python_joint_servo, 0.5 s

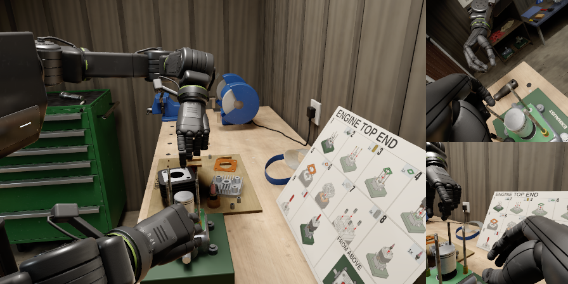R joints 35 55 -47 106 118 -36 -15, 481 -98 175, -18 76 -63, 79 49 36, 11, tips 13 27 105, 18 51 105, 3 51 105, -10 52 102, -23 53 92. L joints 80 47 -78 110 101 -62 -15, 455 75 209, -12 -2 -99, -24 97 1, 30, tips 14 -12 98, 13 -71 97, 5 -39 73, -9 -33 61, -17 -32 52. Torso joints 811. Base. Camera 625 -479 462, -18 92 -35, 98 18 -4
right.servo_j([0.614, 0.955, -0.812, 1.855, 2.061, -0.621, -0.255])
right.gripper.move(0.011)
right.move_thumb(0.013, 0.027, 0.105)
right.move_index(0.018, 0.051, 0.105)
right.move_middle(0.003, 0.051, 0.105)
right.move_ring(-0.010, 0.052, 0.102)
right.move_little(-0.023, 0.053, 0.092)
left.servo_j([1.389, 0.825, -1.364, 1.913, 1.756, -1.089, -0.268])
left.gripper.move(0.030)
left.move_thumb(0.014, -0.012, 0.098)
left.move_index(0.013, -0.071, 0.097)
left.move_middle(0.005, -0.039, 0.073)
left.move_ring(-0.009, -0.033, 0.061)
left.move_little(-0.017, -0.032, 0.052)
torso.move(0.811)
base.move(0.000, 0.000, 0.000)

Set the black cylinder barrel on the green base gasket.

right.move_index(0.018, 0.051, 0.106)
right.move_ring(-0.010, 0.051, 0.102)
right.move_little(-0.023, 0.054, 0.092)
left.gripper.move(0.081)
left.move_thumb(0.013, 0.031, 0.089)
left.move_index(0.018, -0.110, 0.089)
left.move_middle(0.004, -0.111, 0.090)
left.move_ring(-0.010, -0.111, 0.088)
left.move_little(-0.026, -0.105, 0.071)
